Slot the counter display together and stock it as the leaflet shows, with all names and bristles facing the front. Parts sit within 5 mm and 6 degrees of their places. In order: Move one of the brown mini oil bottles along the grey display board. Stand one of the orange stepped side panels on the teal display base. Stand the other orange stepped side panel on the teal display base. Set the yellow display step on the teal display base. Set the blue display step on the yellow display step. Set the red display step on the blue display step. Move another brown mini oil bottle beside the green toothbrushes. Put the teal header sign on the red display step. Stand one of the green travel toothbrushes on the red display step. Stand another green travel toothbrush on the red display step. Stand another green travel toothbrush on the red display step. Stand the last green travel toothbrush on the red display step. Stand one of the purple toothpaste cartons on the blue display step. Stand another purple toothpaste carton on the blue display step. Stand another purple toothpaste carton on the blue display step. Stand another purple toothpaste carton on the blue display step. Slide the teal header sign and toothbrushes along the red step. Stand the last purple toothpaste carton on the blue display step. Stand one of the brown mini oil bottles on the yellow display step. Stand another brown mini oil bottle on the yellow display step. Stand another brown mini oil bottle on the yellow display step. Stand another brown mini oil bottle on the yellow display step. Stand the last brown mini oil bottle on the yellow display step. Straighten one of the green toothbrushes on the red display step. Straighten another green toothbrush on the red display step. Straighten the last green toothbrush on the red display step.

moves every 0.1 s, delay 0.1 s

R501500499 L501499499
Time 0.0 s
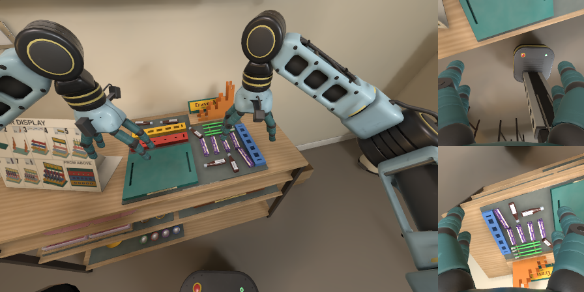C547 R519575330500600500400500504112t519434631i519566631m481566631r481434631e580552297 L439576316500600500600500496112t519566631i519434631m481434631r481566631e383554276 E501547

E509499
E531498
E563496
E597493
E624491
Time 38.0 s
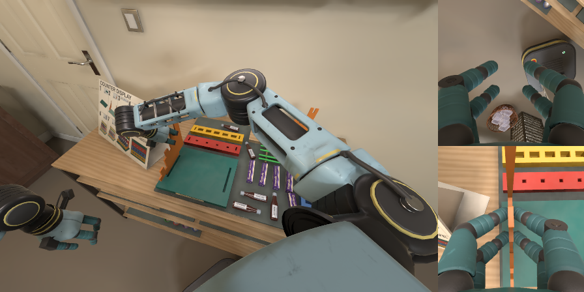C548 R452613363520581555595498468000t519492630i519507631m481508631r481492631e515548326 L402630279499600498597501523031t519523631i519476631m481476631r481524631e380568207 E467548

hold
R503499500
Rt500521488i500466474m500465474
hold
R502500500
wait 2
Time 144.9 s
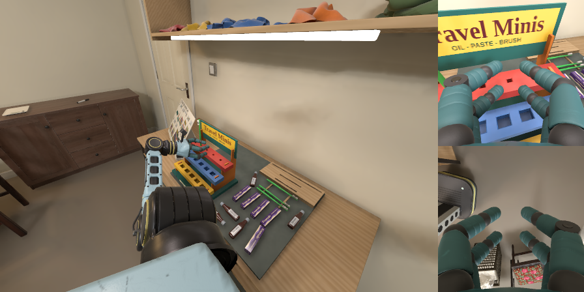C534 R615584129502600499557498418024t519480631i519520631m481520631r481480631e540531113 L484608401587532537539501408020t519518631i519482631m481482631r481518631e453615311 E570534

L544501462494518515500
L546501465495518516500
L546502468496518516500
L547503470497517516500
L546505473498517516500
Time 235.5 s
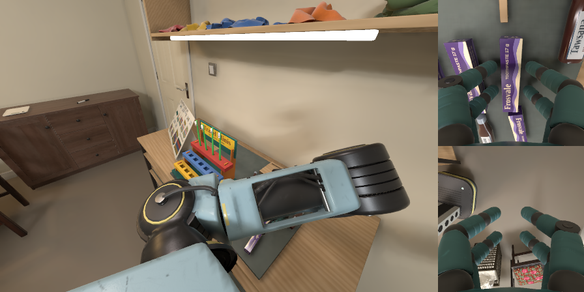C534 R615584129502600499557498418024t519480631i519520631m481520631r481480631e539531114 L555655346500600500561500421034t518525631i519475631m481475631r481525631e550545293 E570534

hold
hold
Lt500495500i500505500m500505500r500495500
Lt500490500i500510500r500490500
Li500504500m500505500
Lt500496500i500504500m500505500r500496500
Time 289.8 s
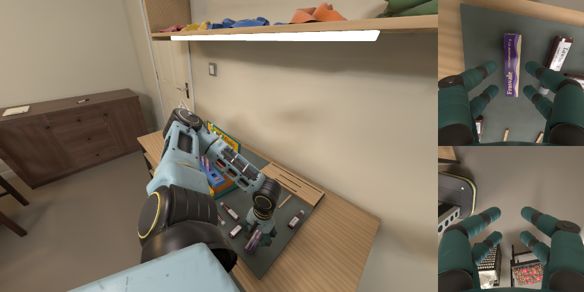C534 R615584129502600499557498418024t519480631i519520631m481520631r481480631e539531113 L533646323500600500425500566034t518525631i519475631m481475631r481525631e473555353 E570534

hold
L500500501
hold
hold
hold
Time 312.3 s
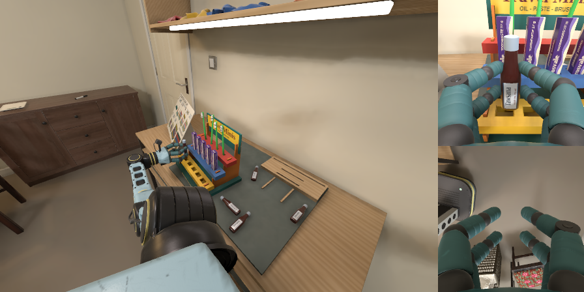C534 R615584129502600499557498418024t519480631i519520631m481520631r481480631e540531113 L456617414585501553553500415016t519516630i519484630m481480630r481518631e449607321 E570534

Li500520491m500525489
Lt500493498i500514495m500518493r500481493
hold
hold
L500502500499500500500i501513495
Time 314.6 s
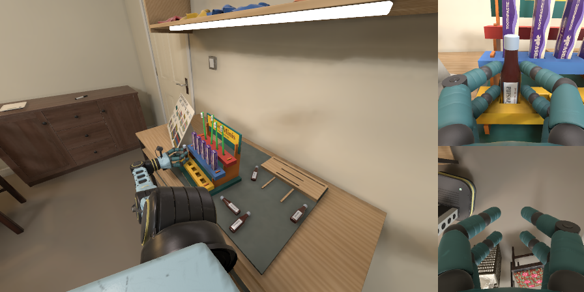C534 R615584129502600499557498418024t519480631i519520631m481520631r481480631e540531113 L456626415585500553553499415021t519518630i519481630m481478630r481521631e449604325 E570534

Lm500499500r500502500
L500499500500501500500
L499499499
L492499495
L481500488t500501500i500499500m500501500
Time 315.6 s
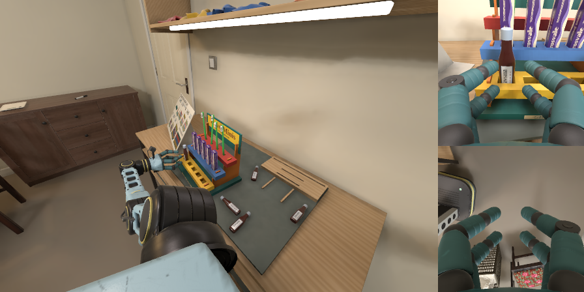C534 R615584129502600499557498418024t519480631i519520631m481520631r481480631e540531113 L448625407584514552553499415031t519524631i519477631m481476631r481524631e445606318 E570534

L509488487488500519500
L509487488488500519500
L509485489488500519500
L509485488488500518500
L508484487488500518500
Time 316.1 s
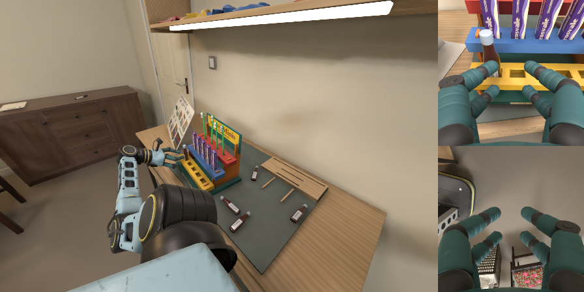C534 R615584129502600499557498418024t519480631i519520631m481520631r481480631e540531113 L451620402575547547554499416031t519524631i519477631m481476631r481524631e441608307 E570534

L508485485488500518500
L507486484488500519500
L508487481488500519500
L510489478488500519500
L513492474487499518500
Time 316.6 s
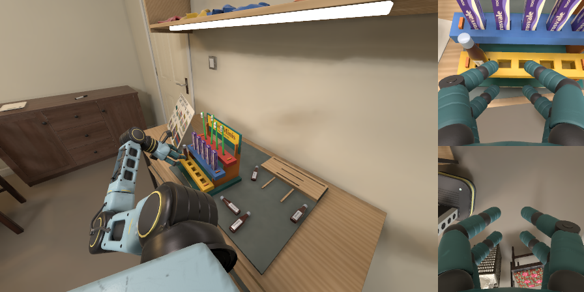C534 R615584129502600499557498418024t519480631i519520631m481520631r481480631e540531113 L454615394557574537555500416031t519524631i519477631m481476631r481524631e434602304 E570534

L516495470487499518500
L522499465487499518500
L528502460487499518500
L536506456487499517500
L541510454488498515500
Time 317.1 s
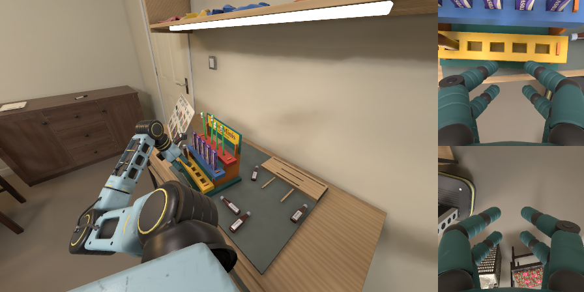C534 R615584129502600499557498418024t519480631i519520631m481520631r481480631e540531113 L463614379532592523557501418031t519524631i519477631m481476631r481524631e428597301 E570534

L546513455489498513500e497495502
L548515457490498511500
L550516459491498510500
L551517460492498508500
L553517462493498507500
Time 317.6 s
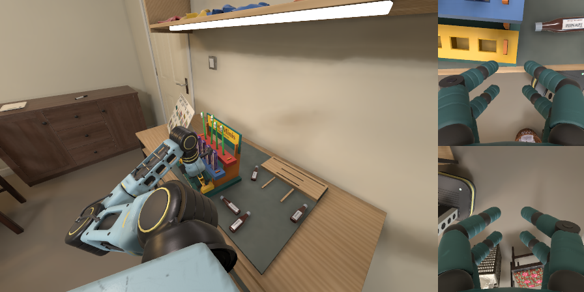C534 R615584129502600499557498418024t519480631i519520631m481520631r481480631e540531114 L482620360512599510560501420031t519524631i519477631m481476631r481524631e427595302 E570534

L553518464493498506500
L554518465494498505500e517500537
L554519466495498504500e522499541
L553519468496498503500e526499542
L550519470496497502500e527490546
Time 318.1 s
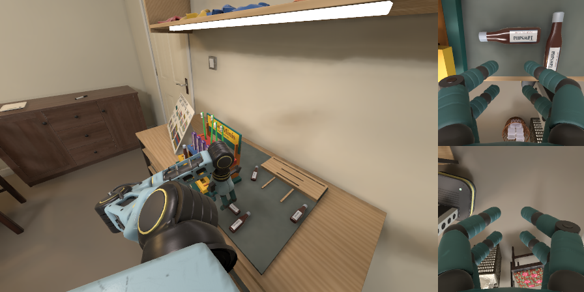C534 R615584129502600499557498418024t519480631i519520631m481520631r481480631e540531113 L504629344502600503563501422031t519524631i519477631m481476631r481524631e433595316 E570534

L541518475497497501500e525486541
L531516480497497500500e520487532
L519511487498497499500e514493518
Le507498507
L503501498
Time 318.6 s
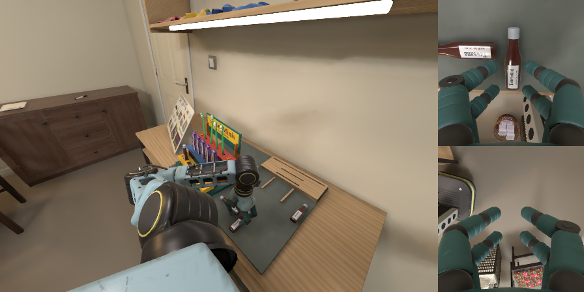C534 R615584129502600499557498418024t519480631i519520631m481520631r481480631e539531113 L519635334499600500566501425031t519524631i519477631m481476631r481524631e443591332 E570534

hold
hold
L503507499t500502500i500498500m500498500r500502500
L505513497t500503500i500497500m500497500r500503500
L505516497
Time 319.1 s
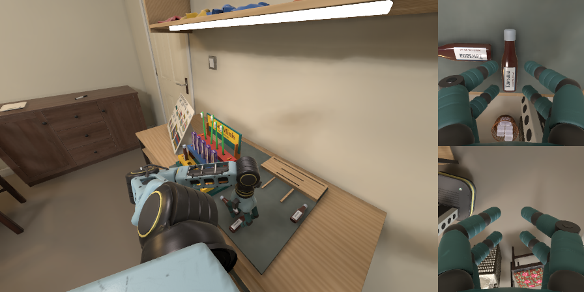C534 R615584129502600499557498418024t519480631i519520631m481520631r481480631e540531113 L520637334500600500566500425034t519525632i519475631m481475631r481525631e445591333 E570534

L502513498
L500509499
L500506499
L501503499
L501501499
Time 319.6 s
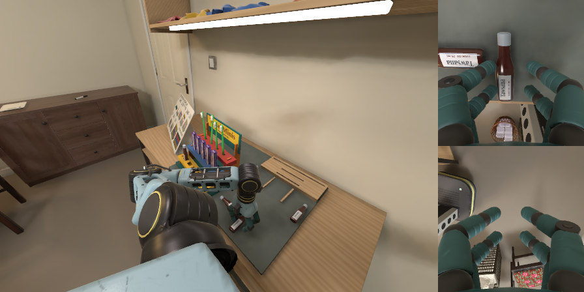C534 R615584129502600499557498418024t519480631i519520631m481520631r481480631e540531113 L521641333500600500566500425037t519527632i519474631m481473631r481527631e445591333 E570534

L501501498
L501501498
L500503499
L500505499
L499506500
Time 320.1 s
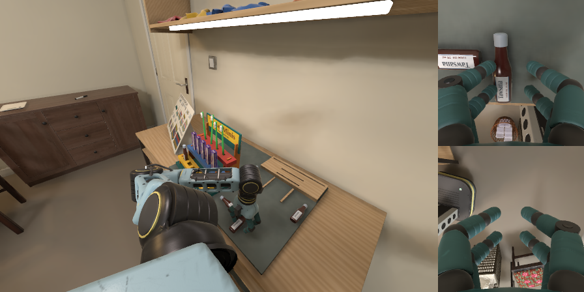C534 R615584129502600499557498418024t519480631i519520631m481520631r481480631e540531113 L522642333500600500566500425037t519527632i519474631m481473631r481527631e446591333 E570534

L499507500
L499508500m500501500
L500508499m500502500
L500507499
hold
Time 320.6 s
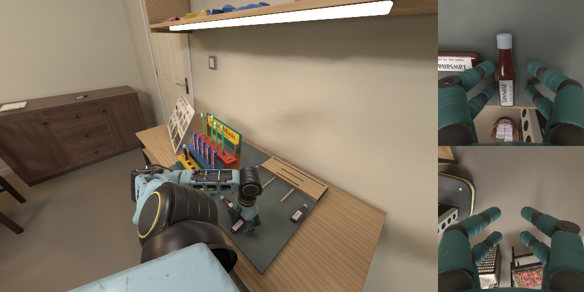C534 R615584129502600499557498418024t519480631i519520631m481520631r481480631e540531113 L522645333499600500566500425038t519527632i519473631m481472631r481527631e446591333 E570534

Lm500501500
hold
hold
Lt500494500i500505500m500505500r500495500
hold
Lt500494500i500505500m500505500r500495500
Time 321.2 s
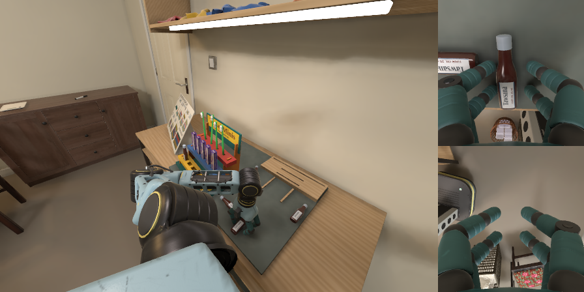C534 R615584129502600499557498418024t519480631i519520631m481520631r481480631e540531113 L522645333500600500566500425036t519526631i519474631m481474631r481526631e446591333 E570534

Lt500494500i500505500m500505500r500495500
Li500505500m500505500r500495500
Lt500495498i500507498m500506498r500493498
Lt500488494i500520492m500520492r500480492
Lt500486494i500522490m500522490r500477490
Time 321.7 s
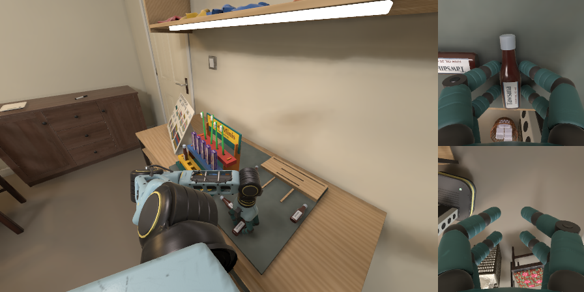C534 R615584129502600499557498418024t519480631i519520631m481520631r481480631e539531113 L522645332500600500566500425020t519517631i519481631m481480631r481521632e446591333 E570534

L499498500t500493497i500513495m500514495r500484494
L499490500t500492497i500516494m500517493r500482493
L498480502500501499500t500493498i500514495m500516495r500483494
L492470508t500492497i500515494m500517494r500482493
L484463516501502498500t500491497i500516494m500518493r500481493
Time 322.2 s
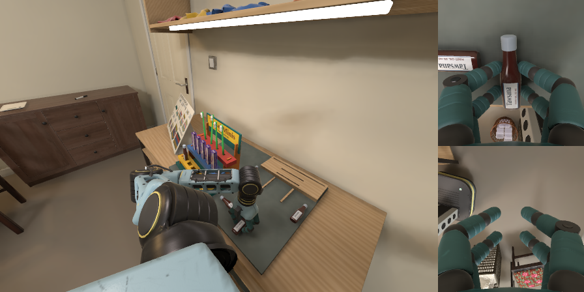C534 R615584129502600499557498418024t519480631i519520631m481520631r481480631e539531113 L522641333500600500566499425017t519515630i519483630m481481631r481520631e445591332 E570534

L476457524502502498500t500489496i500518492m500521491r500478491
L471454529503502498500t500488495i500521491m500523490r500476490
L469452532503502498500r500476489e487498488
L469452533503502498500e485490493
L469451533504502498500e489488497
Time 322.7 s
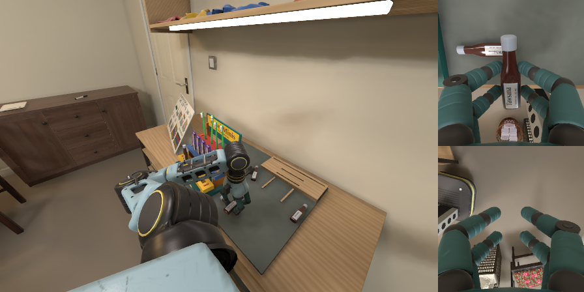C534 R615584129502600499557498418024t519480631i519520631m481520631r481480631e540531113 L513624343504600502564499423016t519515630i519483630m481481630r481519631e440593326 E570534

L469451533504502497500e490486499
L469451534504502496500e491485500
L469452534504502496500e491482502
L469452535505502495500e492480503
L470453536506502494500e491480502
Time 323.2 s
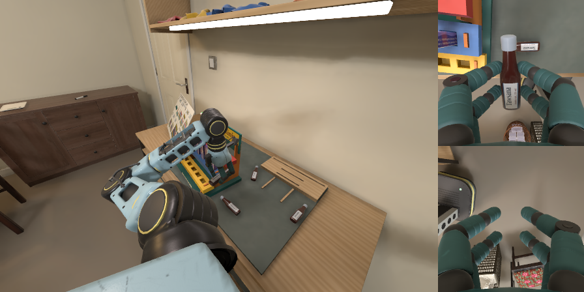C534 R615584129502600499557498418024t519480631i519520631m481520631r481480631e540531113 L500603357511599507562499421016t519515629i519483630m481481630r481519631e435587325 E570534

L469455538508502492500e493484501
L469458540509502490500e495489500
L469467541511502487500
L471478540513503485500
L474494535514502483500
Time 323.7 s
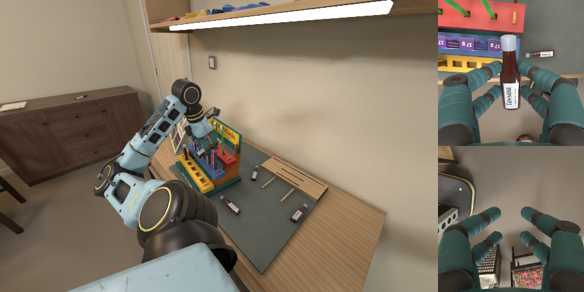C534 R615584129502600499557498418024t519480631i519520631m481520631r481480631e540531113 L488584374525596516559499419016t519515629i519483630m481481630r481519631e432581326 E570534

L478507530515502482500
L481519525515501482500
L482527522514501482500
L482533520514501481500
L482536519514501481500
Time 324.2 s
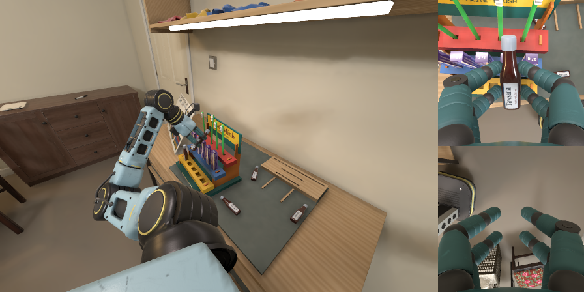C534 R615584129502600499557498418024t519480631i519520631m481520631r481480631e540531113 L480587387549581533556499417016t519515629i519483630m481481630r481519631e432593316 E570534

L482538518514501481500
L482538517513500481500
L482537516513500481500
L482536515513500481500
L482533515513500481500
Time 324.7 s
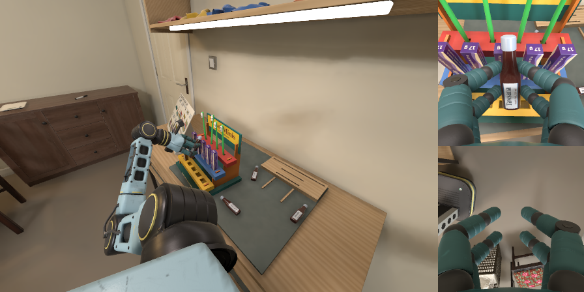C534 R615584129502600499557498418024t519480631i519520631m481520631r481480631e540531113 L473602395570556545554499416016t519515629i519483630m481481630r481519631e440609305 E570534

L483530515513500481500t499489496m500524489
L483527514513499482500
L485524513513499482500
L487520512512499483500
L489515510511500484500t500492497i500517493m500520492r500480492
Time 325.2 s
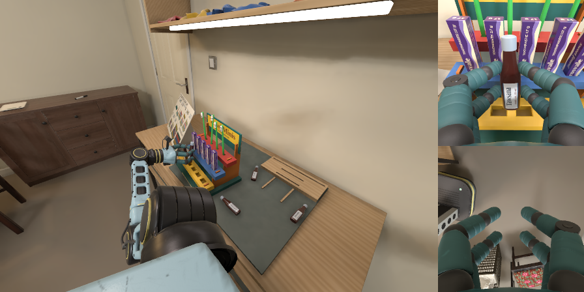C534 R615584129502600499557498418024t519480631i519520631m481520631r481480631e540531113 L466614402582524552554500416016t518515630i519483630m481481630r481519631e449616304 E570534

L492510508509500487500t500490496i500519491m500522490r500478490
L494507505507500490500t500492497i500517493m500520492r500480492
L497503503504499494500t500493498i500515494m500518493r500482493
Lt500494498i500514495m500517493r500483493
Lt500493498
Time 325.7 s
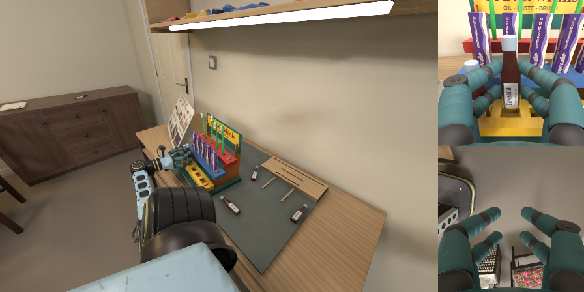C534 R615584129502600499557498418024t519480631i519520631m481520631r481480631e540531113 L462618405585501553553500415016t519515630i519483630m481481630r481519631e454616310 E570534

L499500500
hold
hold
L499502499501500502500
L499504499503500503500
L499506499
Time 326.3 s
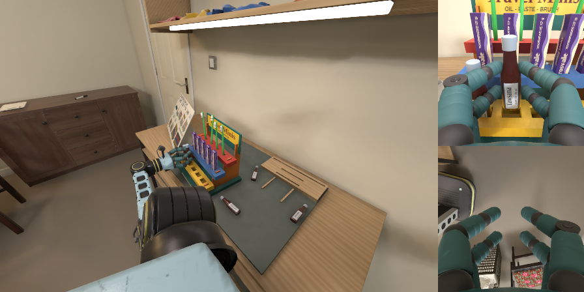C534 R615584129502600499557498418024t519480631i519520631m481520631r481480631e540531113 L462618405584500554554501416017t519516630i519483630m481481630r481520631e454616310 E570534

L499508499
L500509499
L500511500
L500513500
L500514500
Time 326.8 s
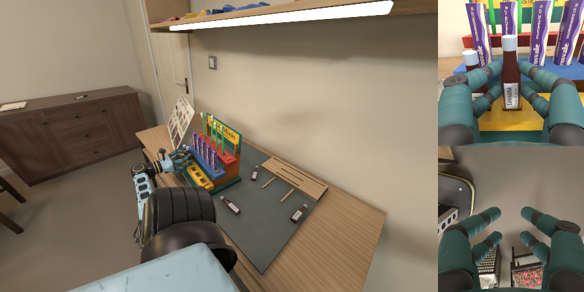C534 R615584129502600499557498418024t519480631i519520631m481520631r481480631e540531113 L462622405584501554554504416017t519516630i519483630m481481630r481520631e454616310 E570534

L500510500
hold
hold
Lr500481492
Lt500491497i500517493m500520492r500479491
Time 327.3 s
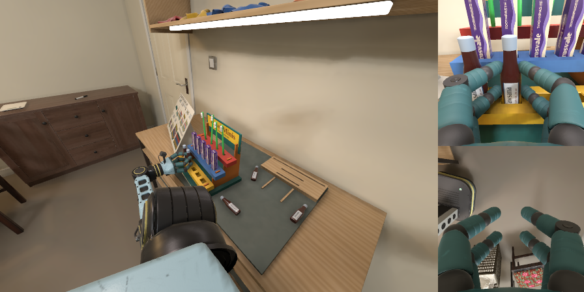C534 R615584129502600499557498418024t519480631i519520631m481520631r481480631e540531114 L462625405584500554554504416016t519516630i519483630m481481630r481520631e454616310 E570534

Lt500492498i500514495m500516494r500483494
Lt500497499i500505498m500505498r500494498
Lt500501500i500499500m500499500r500501500
Lt500504500i500497500m500497500r500503500
Lt500504500i500496500m500496500r500504500
L499501500m500497500
Lr500501500
Lt500502500m500499500r500499500
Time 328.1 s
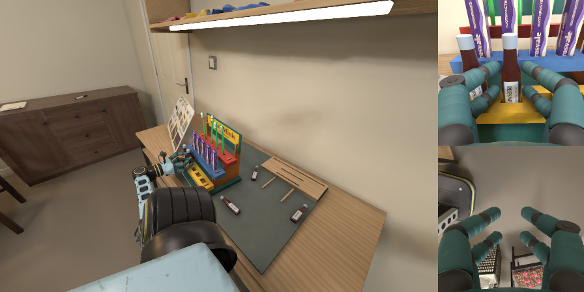C534 R615584129502600499557498418024t519480631i519520631m481520631r481480631e540531113 L462626405584501554554504416026t519520630i519478630m481477630r481524631e454616310 E570534

L498500499r500499500
L490500494
L482500488
L477500485t500501500i500499500
L479499486501500500500t500502500r500501500
L486499490i500498500
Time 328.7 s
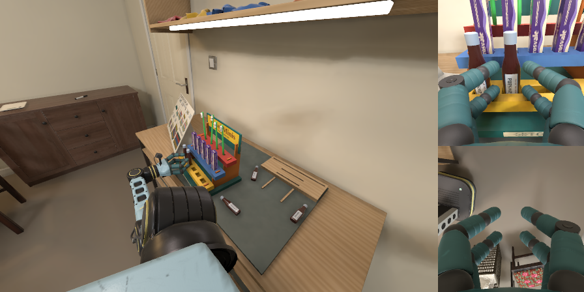C534 R615584129502600499557498418024t519480631i519520631m481520631r481480631e540531113 L457626402584501554554504416028t519522630i519478630m481477630r481523631e452615309 E570534

Lt500501501i500499501m500499501
hold
hold
hold
R500499500
R500495500e500496500 L500496500e499495499
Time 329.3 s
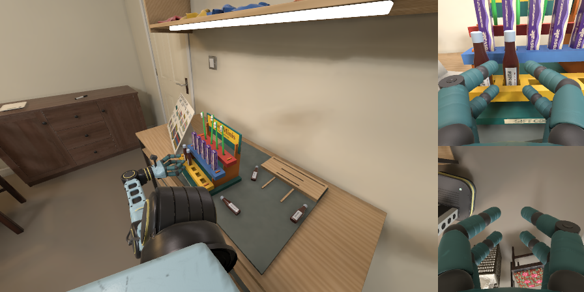C534 R615584129502600499557498418024t519480631i519520631m481520631r481480631e540531113 L454626399584500554554504416031t519524631i519476631m481476631r481524631e451615308 E570534

R500488500e500488500 L500488500t500501500e499488499
R500479500e500480500 L500479500i500499500e499480499
R500471500e500475500 L499472500e500476499
R500469500e500473501 L499469500e500475499
R500472500e500474500 L500471500e500475499
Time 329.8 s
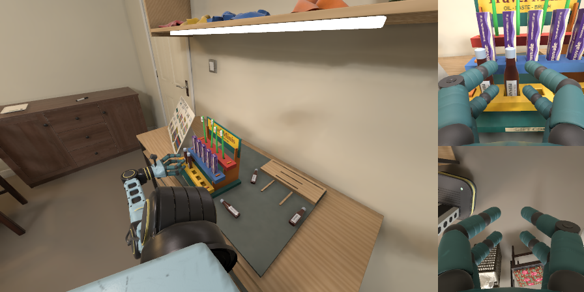C534 R615583129502600499557498418024t519480631i519520631m481520631r481480631e540532114 L453624400584500554554504416032t519524631i519476631m481476631r481524631e450616308 E570534

R499474500e500475500 L500474500e500475499
R499476500e500475500 L500476500e500475500
R500476500e500475500 L500476500e500475500
R500477500e500476500 L500477500e501475500
R500482500e500478499 L500483500e501476501
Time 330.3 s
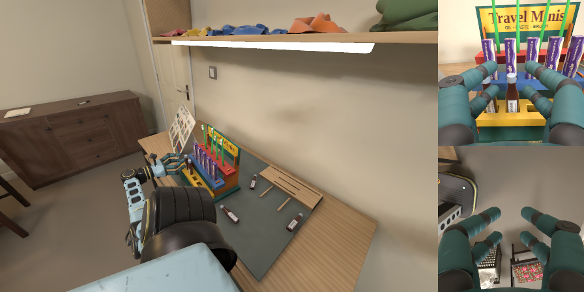C534 R615582129502600499557498418024t519480631i519520631m481520631r481480631e540532114 L454624400584500554554504416033t519524631i519476631m481476631r481524631e450616308 E570534

Le501484501
hold
hold
hold
hold
L499499500e489496493
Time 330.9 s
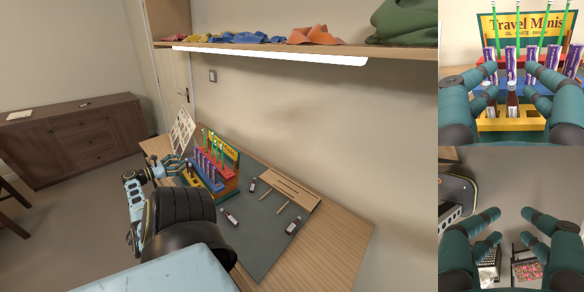C534 R615584129502600499557498418024t519480631i519520631m481520631r481480631e540532113 L454626400584500554554504416033t519524631i519476631m481476631r481524631e450615308 E570534

Le480491488
Le474487485
L500500497t500502500i500498500m500498500r500502501e475486484
L505502487499500501500e483494475
L512504475497499504500r500502500e492503463
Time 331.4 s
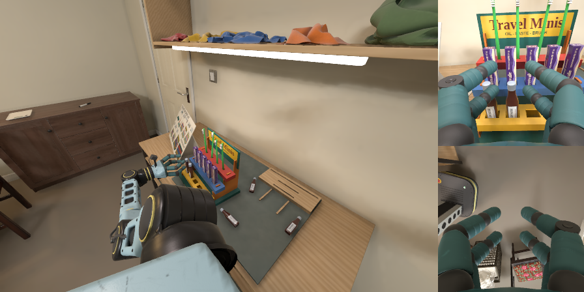C534 R615584129502600499557498418024t519480631i519520631m481520631r481480631e540531113 L454626398584501554554504416035t519526631i519475631m481475631r481525631e441611302 E570534

L522505462495499507500e498507447
L531504454492500511500e500505438
L541504451490500514500e504503437
L547504454489500516500e506499442
L552505460489500516500
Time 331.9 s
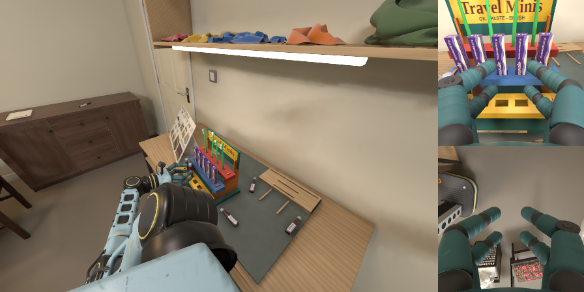C534 R615584129502600499557498418024t519480631i519520631m481520631r481480631e540531114 L466628382582519554555504416037t519526631i519474631m481474631r481526631e441613282 E570534

L556506465488501516500
L559507469488501516500
L560507472488500517500
L561507474488500517500
L562507477488500517500
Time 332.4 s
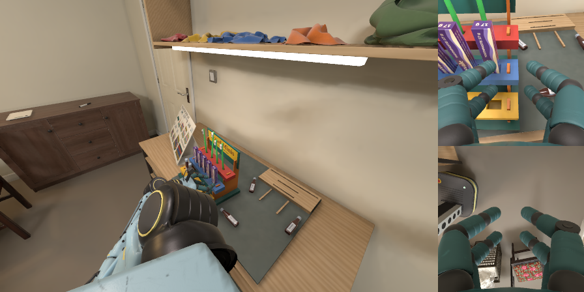C534 R615584129502600499557498418024t519480631i519520631m481520631r481480631e540531114 L493632366572551548554503416037t519526631i519474631m481474631r481526631e440608265 E570534

L563508479488500516500e504509517
L563509481488500516500e512519527
L563509483488499516500e515523540
L563510484488499517500e521525552
L563511486488498517500e531526560
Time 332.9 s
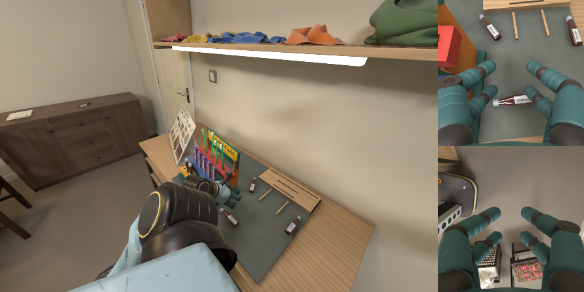C534 R615584129502600499557498418024t519480631i519520631m481520631r481480631e540531114 L517637357558572538554501416037t519526631i519474631m481474631r481526631e443613273 E570534

L562512487488498518500
L563512488487498518500
L563513489487498518500
L563514490487498518500
L563515490487498518500
